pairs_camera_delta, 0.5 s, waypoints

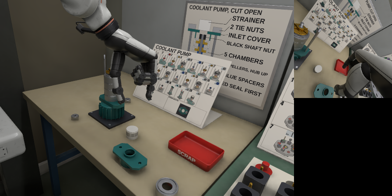R -34 -9 635, 6 98 21, 85 -16 50, 47, tips 21 19 177, 22 113 178, 9 62 105, -14 57 94, -30 55 85. Base. Camera 457, 7 -91 -41

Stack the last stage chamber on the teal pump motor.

position x=+65 y=+155 z=-89 rotation rx=+1.8 ry=-4.9 rz=-1.6 grip=-1 thumb thumb_x=+0 thumb_y=+0 thumb_z=+0 index index_x=+0 index_y=+1 index_z=+0 middle middle_x=+0 middle_y=+0 middle_z=+0 ring ring_x=+0 ring_y=+0 ring_z=+0 little little_x=+0 little_y=+0 little_z=+0 | base forward=+0 left=+0 turn_left=+0.0
